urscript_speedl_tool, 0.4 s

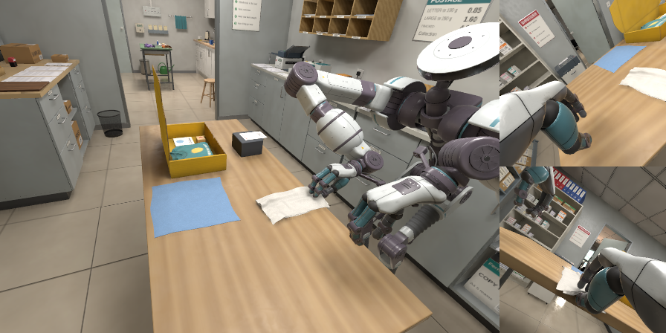R 288 511 683, -64 72 -27, -66 -70 -28, 10, tips 21 44 153, 30 74 154, 6 75 154. L 310 400 394, -9 100 -2, 98 9 19, 37, tips 21 -30 153, 30 -87 155, 6 -87 155. Base. Camera 525, 4 52 86, 100 -7 0

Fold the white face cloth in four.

speedl(in_tool([0.001, 0.001, 0.015, 0.19, 0.00, 0.00]), a=5) # right
rq_move(203) # right
set_thumb([-0.001, -0.012, 0.000]) # right
set_index([0.001, 0.010, 0.001]) # right
set_middle([0.000, 0.010, 0.001]) # right
speedl(in_tool([0.000, 0.000, 0.000, 0.00, 0.00, 0.00]), a=5) # left
rq_move(176) # left
set_thumb([0.000, 0.000, 0.000]) # left
set_index([0.000, 0.000, 0.000]) # left
set_middle([0.000, 0.000, 0.000]) # left
set_base([0.000, 0.000, 0.000])
